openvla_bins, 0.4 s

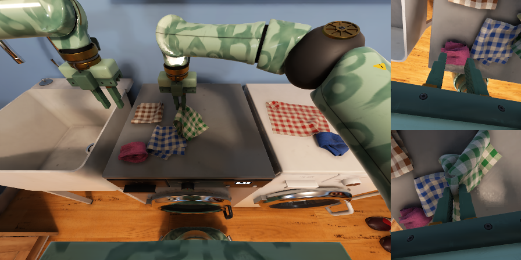R -54 -86 474, -1 62 78, 100 2 0, 11. L -247 -79 391, 1 63 78, 100 0 -2, 30. Base. Head 0 52. Camera 1297, 0 -62 -78

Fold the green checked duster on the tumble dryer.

129 138 138 128 128 128 14 128 128 128 128 128 128 70 128 128 128 128 128
